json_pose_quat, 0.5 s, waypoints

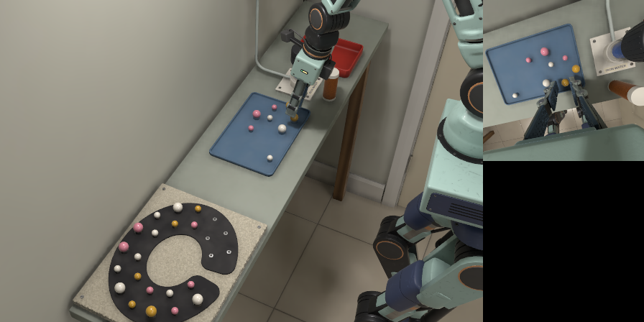R 438 -114 65, 21 -2 -98, -11 -99 0, 29. Base. Camera 164 1004 1108, 24 -63 -74, -94 -35 0
{"arm": {"position": [0.438, -0.114, 0.065], "rotation": [0.004, 0.993, -0.053, 0.104], "gripper": 0.029}, "base": [0.000, 0.000, 0.000]}

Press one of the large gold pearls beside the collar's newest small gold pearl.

{"arm": {"position": [0.437, -0.116, 0.059], "rotation": [0.006, 0.993, -0.060, 0.105]}}
